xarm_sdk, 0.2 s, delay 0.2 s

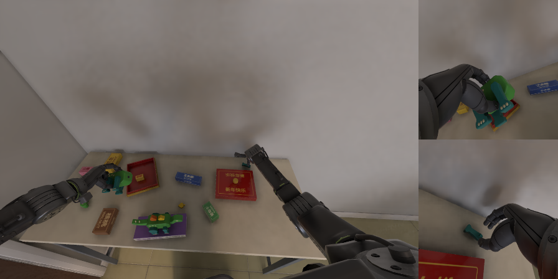R 608 -352 52, 0 0 -100, 82 -57 0, 29, tips 12 19 104, 20 60 105, 5 61 106, -8 34 56, -18 33 50. L 508 253 244, 22 -42 -88, -95 11 -30, 43, tips 13 -12 105, 19 -68 105, 5 -68 105, -8 -24 62, -17 -27 66. Base. Camera 134 -17 745, 70 -15 -70, -21 -98 0
right.set_servo_cartesian([608.0, -351.8, 51.7, -179.9, -0.1, 55.2])
right.set_gripper_position(307)
right.move_thumb(12.3, 18.7, 104.0)
right.move_index(19.9, 60.2, 105.1)
right.move_middle(5.4, 60.7, 105.6)
right.move_ring(-8.3, 33.7, 55.7)
right.move_little(-18.2, 32.8, 50.4)
left.set_servo_cartesian([508.4, 252.8, 243.8, -161.4, -22.0, -104.0])
left.set_gripper_position(456)
left.move_thumb(13.1, -12.1, 104.7)
left.move_index(19.3, -67.9, 105.5)
left.move_middle(5.4, -67.9, 105.3)
left.move_ring(-7.9, -24.0, 62.0)
left.move_little(-16.5, -27.1, 66.0)
base.move(0.0, 0.0, 0.0)

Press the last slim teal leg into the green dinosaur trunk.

right.set_servo_cartesian([616.7, -349.3, 17.9, -180.2, -0.2, 55.5])
right.set_gripper_position(303)
right.move_thumb(12.1, 18.7, 104.0)
right.move_index(19.9, 60.3, 105.1)
right.move_ring(-8.4, 34.5, 55.3)
right.move_little(-17.9, 33.5, 49.9)
left.set_servo_cartesian([508.5, 252.8, 244.1, -161.3, -21.9, -104.0])
left.set_gripper_position(297)
left.move_thumb(16.8, -53.7, 89.3)
left.move_index(17.8, -44.6, 99.5)
left.move_middle(5.0, -45.5, 97.6)
left.move_ring(-8.3, -23.8, 62.0)
left.move_little(-14.9, -28.1, 65.4)
base.move(-0.1, -0.1, 0.0)
